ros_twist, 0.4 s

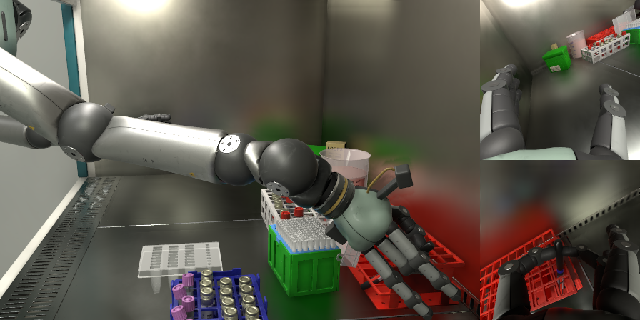R 844 -452 85, 83 -10 -54, -31 -90 -31, 5, tips 0 -14 129, 23 79 145, 0 9 130, -23 81 144. L 442 140 129, 97 -25 -7, -25 -86 -44, 126, tips 0 76 145, 23 -74 147, 0 -74 147, -23 -74 147. Camera 520 -991 374, 11 96 -25, 99 -12 0

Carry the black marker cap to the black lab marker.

right_twist: {linear: {x: -0.012, y: 0.012, z: -0.036}, angular: {x: -0.03, y: -0.03, z: 0.00}}
right_gripper: {position: 0.000}
right_thumb: {thumb_x: 0.000, thumb_y: 0.000, thumb_z: 0.000}
right_index: {index_x: 0.000, index_y: 0.000, index_z: 0.000}
right_middle: {middle_x: 0.000, middle_y: 0.000, middle_z: 0.000}
right_ring: {ring_x: 0.000, ring_y: 0.000, ring_z: 0.000}
left_twist: {linear: {x: -0.001, y: 0.001, z: 0.000}, angular: {x: 0.00, y: 0.00, z: 0.00}}
left_gripper: {position: 0.126}
left_thumb: {thumb_x: 0.000, thumb_y: 0.000, thumb_z: 0.000}
left_index: {index_x: 0.000, index_y: 0.000, index_z: 0.000}
left_middle: {middle_x: 0.000, middle_y: 0.000, middle_z: 0.000}
left_ring: {ring_x: 0.000, ring_y: 0.000, ring_z: 0.000}
